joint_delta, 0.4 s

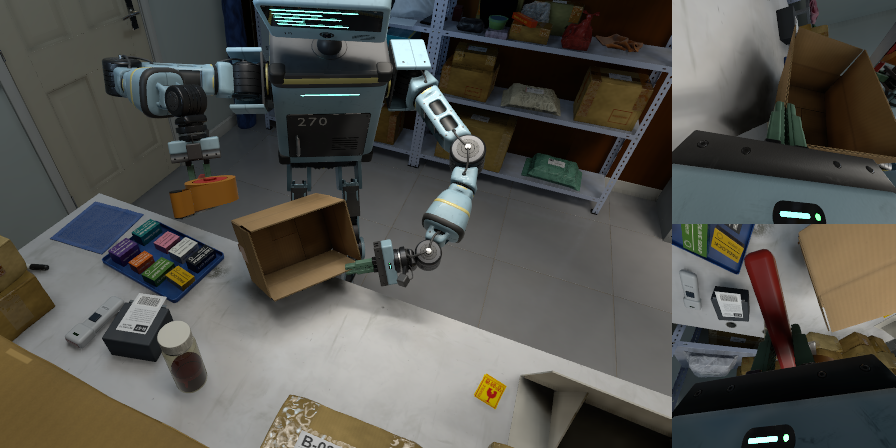R joints 148 71 -110 121 -92 74 -140, 490 -332 1089, 46 8 -89, -17 98 0, 22. L joints 97 26 -109 61 4 53 -51, 571 25 871, -5 -97 -23, -42 -19 89, 3. Torso joints 433. Base. Camera 1337 -99 1729, -74 8 -67, 9 100 2

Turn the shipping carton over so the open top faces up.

R501504501504497496501478 L632510480621357311426499 B500500500
